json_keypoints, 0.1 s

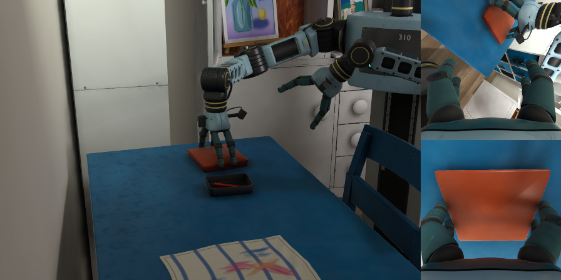R 582 -336 18, 0 1 -100, 57 82 0, 112, tips 18 -76 124, 19 81 122, -19 81 122, -19 -76 125. L 453 -144 162, 11 -70 -70, 12 -69 71, 112, tips 19 66 131, 19 -66 131, -19 -66 131, -19 66 131. Camera 1789 467 570, -78 -53 -33, -56 83 -2
{"right": {"points": [582.4, -336.7, 138.3, 544.3, -390.0, 18.1, 619.8, -282.2, 18.4], "thumb": [18.4, -75.8, 124.4], "index": [18.6, 80.8, 122.0], "middle": [-18.6, 80.6, 121.8], "ring": [-18.6, -76.1, 124.7]}, "left": {"points": [439.7, -59.5, 247.0, 460.7, -189.3, 209.2, 445.2, -97.8, 115.8], "thumb": [18.6, 66.1, 131.0], "index": [18.6, -66.3, 131.0], "middle": [-18.6, -66.0, 130.8], "ring": [-18.6, 65.9, 130.8]}}

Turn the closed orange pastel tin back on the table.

{"right": {"points": [594.5, -345.4, 136.3, 548.9, -392.6, 16.2, 640.8, -298.2, 16.5], "thumb": [18.4, -63.9, 129.4], "index": [18.6, 64.5, 129.9], "middle": [-18.6, 58.6, 131.8], "ring": [-18.6, -58.2, 132.0]}, "left": {"points": [440.1, -59.9, 246.8, 461.0, -189.8, 208.9, 445.4, -98.2, 115.5], "thumb": [18.6, 66.0, 130.8], "index": [18.6, -66.0, 130.8], "middle": [-18.6, -65.9, 130.9], "ring": [-18.6, 64.9, 131.1]}}
